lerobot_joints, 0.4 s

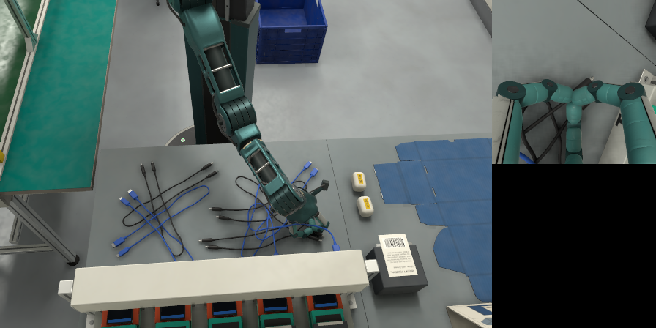R joints -49 47 45 33 -104 20, 387 501 8, 7 53 -85, 91 31 27, 2, tips 0 -10 137, 5 3 134, -10 6 136. Torso joints 600. Base. Camera 887 428 1086, -50 -15 -85, -35 94 4
{"j1.pos": -48.5, "j2.pos": 47.1, "j3.pos": 45.0, "j4.pos": 33.2, "j5.pos": -103.5, "j6.pos": 20.4, "grip.pos": 1, "thumb_x.pos": 0.0, "thumb_y.pos": -9.8, "thumb_z.pos": 136.6, "index_x.pos": 5.1, "index_y.pos": 2.9, "index_z.pos": 134.1, "middle_x.pos": -10.2, "middle_y.pos": 5.9, "middle_z.pos": 135.6, "t1.pos": 600.0, "forward.pos": 0.0, "left.pos": 0.0, "turn_left.pos": 0.0}

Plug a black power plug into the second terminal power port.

{"j1.pos": -48.5, "j2.pos": 42.5, "j3.pos": 60.1, "j4.pos": 37.9, "j5.pos": -108.8, "j6.pos": 29.6, "grip.pos": 0, "thumb_x.pos": 0.0, "thumb_y.pos": -3.2, "thumb_z.pos": 131.8, "index_x.pos": 1.0, "index_y.pos": -0.1, "index_z.pos": 131.1, "middle_x.pos": -2.8, "middle_y.pos": 1.7, "middle_z.pos": 131.0, "t1.pos": 600.1, "forward.pos": 0.0, "left.pos": 0.0, "turn_left.pos": 0.0}
